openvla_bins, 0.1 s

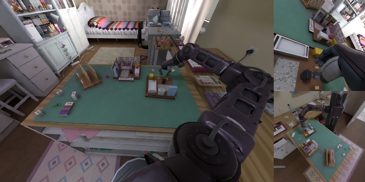R 183 -111 611, 3 68 73, -82 -40 41, 19, tips 13 24 104, 20 56 105, 5 56 105, -8 34 55, -18 33 50. Base. Head -38 46. Camera 460, -1 -69 -72

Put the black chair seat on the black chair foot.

128 128 126 128 138 139 69 128 128 128 128 128 128 128 128 128 128 128 128 128 128 128 128 128 128 128 128
